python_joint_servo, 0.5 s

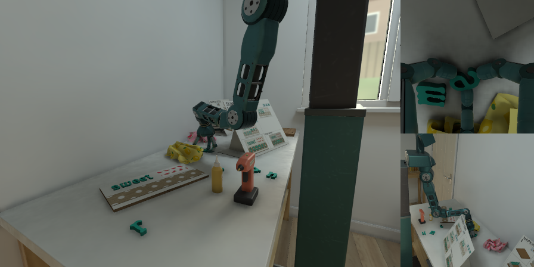R joints 19 9 92 -32 -76 -126, 434 -179 -2, 0 0 -100, -32 95 0, 31, tips 0 -24 136, 20 12 136, -21 12 136. Torso joints 711. Base. Camera -142 619 287, 60 -78 -19, -80 -61 -3
arm.servo_j([0.325, 0.153, 1.609, -0.556, -1.331, -2.208])
arm.gripper.move(0.031)
arm.move_thumb(0.000, -0.024, 0.136)
arm.move_index(0.020, 0.012, 0.136)
arm.move_middle(-0.021, 0.012, 0.136)
torso.move(0.711)
base.move(0.000, 0.000, 0.000)

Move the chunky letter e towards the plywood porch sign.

arm.servo_j([0.258, 0.143, 1.722, -0.622, -1.383, -2.205])
arm.gripper.move(0.017)
arm.move_thumb(0.000, -0.021, 0.135)
arm.move_index(0.018, 0.010, 0.135)
arm.move_middle(-0.017, 0.009, 0.134)
